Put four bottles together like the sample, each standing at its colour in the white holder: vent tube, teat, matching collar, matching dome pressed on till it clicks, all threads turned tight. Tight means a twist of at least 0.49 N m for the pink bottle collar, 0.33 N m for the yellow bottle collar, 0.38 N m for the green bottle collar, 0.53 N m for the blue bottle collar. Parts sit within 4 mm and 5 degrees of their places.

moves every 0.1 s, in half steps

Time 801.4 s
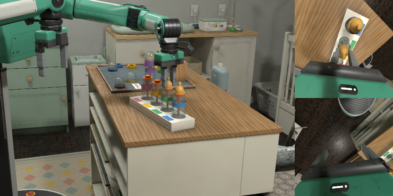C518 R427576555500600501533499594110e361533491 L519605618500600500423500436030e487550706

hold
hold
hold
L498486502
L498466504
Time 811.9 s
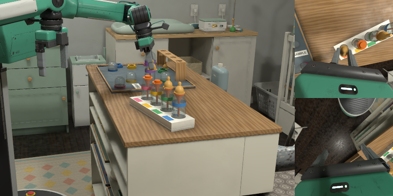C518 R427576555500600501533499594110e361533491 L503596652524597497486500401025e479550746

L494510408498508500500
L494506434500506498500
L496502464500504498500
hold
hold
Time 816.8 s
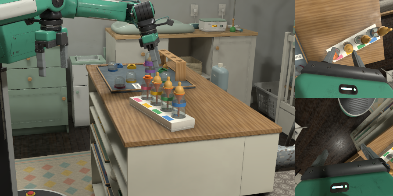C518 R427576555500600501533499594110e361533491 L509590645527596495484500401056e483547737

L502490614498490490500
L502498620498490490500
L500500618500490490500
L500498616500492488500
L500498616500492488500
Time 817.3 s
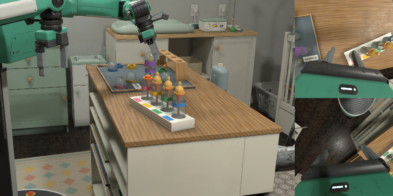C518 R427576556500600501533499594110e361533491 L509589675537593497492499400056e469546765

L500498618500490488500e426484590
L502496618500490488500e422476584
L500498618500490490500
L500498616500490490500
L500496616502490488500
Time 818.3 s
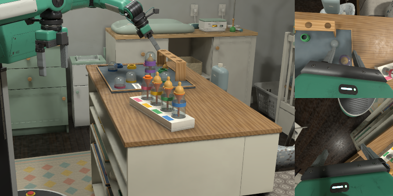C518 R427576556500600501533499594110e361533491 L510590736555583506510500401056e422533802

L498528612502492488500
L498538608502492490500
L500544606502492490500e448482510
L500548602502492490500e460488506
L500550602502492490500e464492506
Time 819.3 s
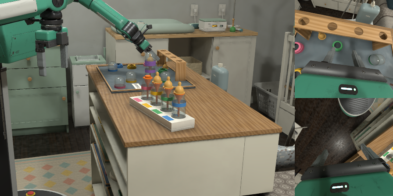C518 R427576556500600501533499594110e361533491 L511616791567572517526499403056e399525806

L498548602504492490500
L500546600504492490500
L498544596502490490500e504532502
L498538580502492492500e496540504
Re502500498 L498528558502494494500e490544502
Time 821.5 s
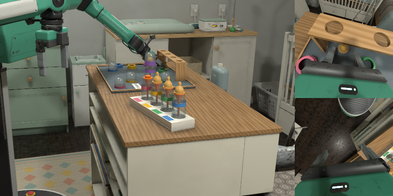C518 R427576556500600501533499594110e361533491 L521632821571566525533499406056e409537805

L526502508
L520500506
hold
L502498500
hold
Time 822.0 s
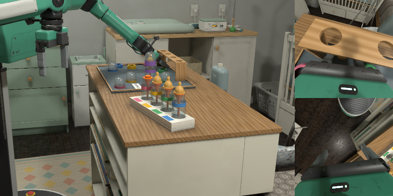C518 R427576556500600501533499594110e361533491 L526633822571566525533500406056e414537804

hold
L498496498500500500468
hold
hold
hold
hold
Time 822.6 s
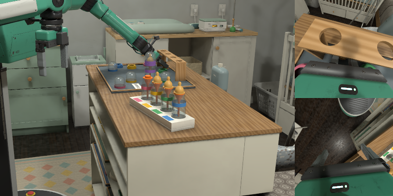C518 R427576556500600501533499594110e361533491 L526633822571566525533500406026e415537804

hold
L496498500
L494498498
L490496498
L480494492
L466490488
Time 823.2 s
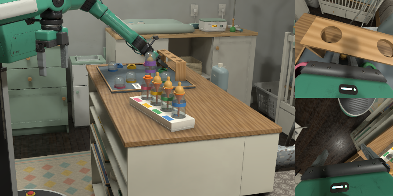C518 R427576556500600501533499594110e361533491 L524632822571566525533500406025e412537804

L452486484
L446480482
L448468482
L454452484
L470424490
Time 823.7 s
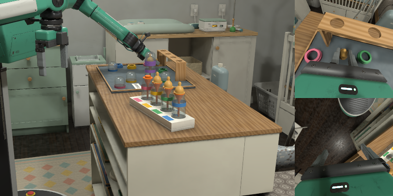C518 R427576556500600501533499594110e361533491 L512626817571566525533500406025e397534807

L488400490500502500500
L496396470500508500500
L496406444500514500500
L492430418502522500500
L490452398500526500500
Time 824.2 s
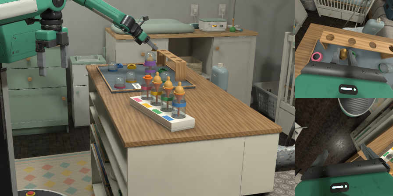C518 R427576556500600501533499594110e361533491 L510603807573566518524500403025e388522807

L490468386500530498500
L490472384500530498500
L490474382500530500500
L490474382500530500500
L488474382500530500500e514482498
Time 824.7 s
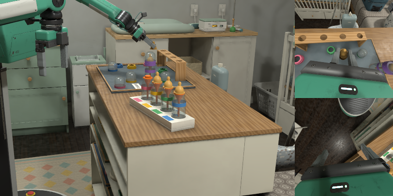C518 R427576556500600501533499594110e361533491 L507596777576565499498500400025e387519806

L488474382498530500500
L488474384498530500500
L488474384500530500500
L486476384500530500500
L486480382500530500500
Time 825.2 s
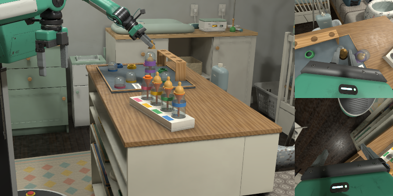C518 R427576556500600501533499594110e361533491 L504589746572566479472500404025e393517806

L486486382500532500500
L486492382500532500500
L486500382498530500500
L484506382498530500500
L484512384500530500500
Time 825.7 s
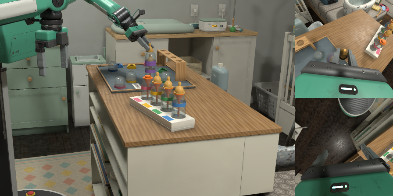C518 R427576556500600501533499594110e361533491 L501588715564565459446500416025e408523805

L484516384500530500500
L484518384500530500500
L484520384500530500500
L484520386500530500500
L484520386500530500500
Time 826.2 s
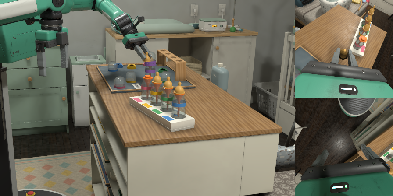C518 R427576556500600501533499594110e361533491 L497593685550566444425500433025e430538798

L484518390500528500500
L484516398500526500500
L486512422500520500500e560534456
L490506448498514500500e540520466
L494500476498508500500
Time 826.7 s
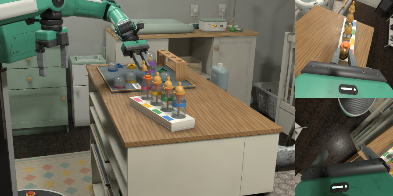C518 R427576556500600501533499594110e361533491 L495597662538566435413500450025e447550787

L496500494
hold
hold
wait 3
L498498502
hold
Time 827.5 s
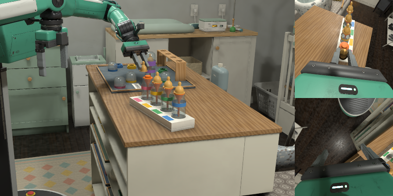C518 R427576556500600501533499594110e361533491 L494597661537565434413500451025e447550786

hold
hold
L504500486
L512498472
L516498464
L516498464
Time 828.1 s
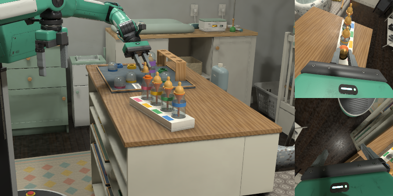C518 R427576556500600501533499594110e361533491 L497597657537565434413500451025e452553783

L512500472
L508500482
L502506492
L500512496
L498514500
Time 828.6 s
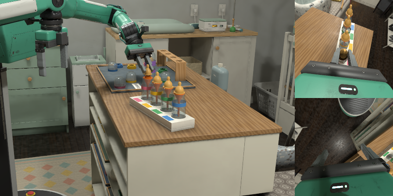C518 R427576556500600501533499594110e361533491 L499599652537565434413500451025e455556778

L498510500
hold
hold
hold
L498500502
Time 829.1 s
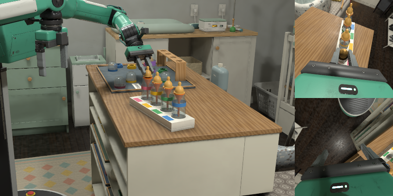C518 R427576556500600501533499594110e361533491 L499601652537565434413500451028e455557778

hold
hold
L498500500500500500510
L498502500
L498504500
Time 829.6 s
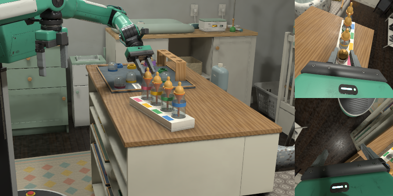C518 R427576556500600501533499594110e361533491 L499601652537565434413500451039e455557778

L498504500
L498504500
L498504502500500500491
L498502502
hold
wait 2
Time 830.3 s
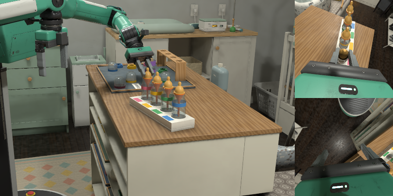C518 R427576556500600501533499594110e361533491 L499602652537565434413500451030e455557778

hold
L498500500500500500540
L498500500500500500540
L498498500500500498530
hold
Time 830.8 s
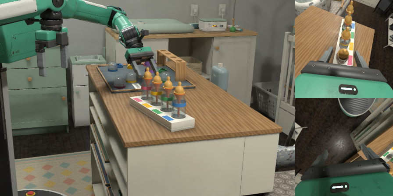C518 R427576556500600501533499594110e361533491 L499603652537565434413500451072e455557778

hold
hold
L498488504
L496470510502500502500
L490462532504500502500
L480470566508502504500
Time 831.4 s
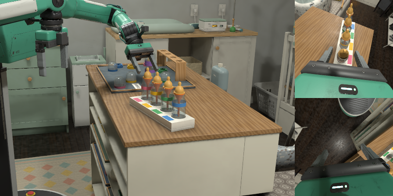C518 R427576556500600501533499594110e361533491 L498598655536567435413500451072e453554781

L474482596512504506500
L470490608514504508500
L468496610514504508500
L468496610514504508500
L470496610514504508500
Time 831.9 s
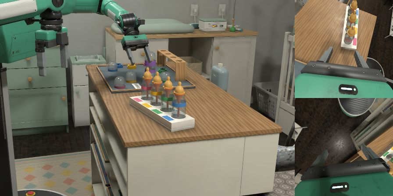C518 R427576556500600501533499594110e361533491 L491595682530576442411500454072e434539796

L470496610514504508500
L470496610514504508500
L468496610516504508500e416458526
L468498610516504508500
L470500608514502508500
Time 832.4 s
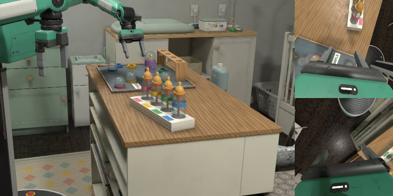C518 R427576556500600501533499594110e361533491 L484595711524584451410500457072e410526805

L470506610514502508500
L470512610516504508500
L470520608516504506500
L472526608514504506500e448476500
L470528608514504506500e454480498
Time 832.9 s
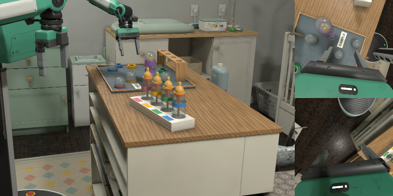C518 R427576556500600501533499594110e361533491 L477599739517591462409500459072e392517806

L470528608516504508500e462484498
L470528606516502508500
L472528606514502506500
L472528606514502506500
L472528608516504506500
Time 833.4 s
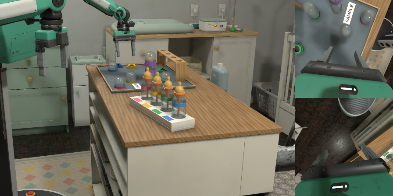C518 R427576556500600501533499594110e361533491 L470607767511596473408500461072e384512805

L472526606516504506500e486494498
L470526606514502506500e486500500
L470528606514502506500
L470528608516504506500
L472528606516504506500
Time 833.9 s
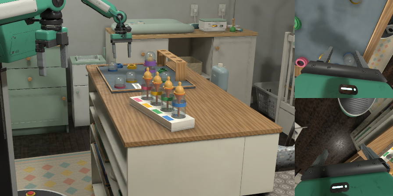C518 R427576556500600501533499594110e361533491 L462615796505599486407499464072e381511804

L472526606514502504500
L472530602514502504500e506510502
L474534596514502504500
L480534576512502504500
L486526552508502502500
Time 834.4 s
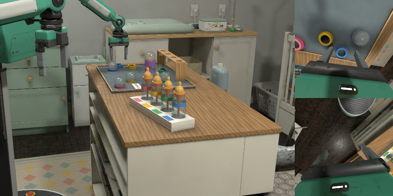C518 R427576556500600501533499594110e361533491 L456624821501600497406500466072e383513805

L492516528506502502500
L494506512
hold
hold
hold
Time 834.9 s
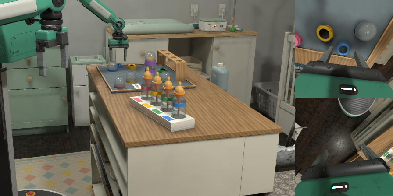C518 R427576556500600501533499594110e361533491 L455627825500600500406500467072e385513805

hold
hold
L498496496
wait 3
R498500500
R504502508504502500500
